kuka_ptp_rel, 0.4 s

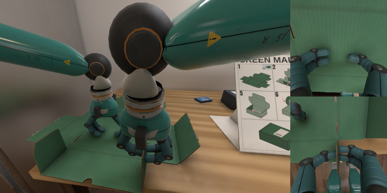R joints 86 26 -84 107 -113 83 11, 367 34 49, 17 0 -98, 0 -100 0, 0, tips 0 -9 129, 12 6 130, -12 5 130. L joints 76 52 -82 95 -100 72 -31, 464 179 2, 1 1 -100, -2 -100 -1, 42, tips 0 30 130, 12 -29 131, -12 -30 131. Torso joints 481. Base. Head 8 23. Camera 198 12 272, 91 13 -39, 14 -99 0

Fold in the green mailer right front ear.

R: PTP_REL {A1 -0.23, A2 -0.51, A3 3.45, A4 -12.21, A5 11.24, A6 -0.48, A7 -13.81}
L: PTP_REL {A1 -0.03, A2 0.02, A3 0.00, A4 -0.03, A5 0.01, A6 -0.03, A7 -0.06}
L: GRIP(48.9)
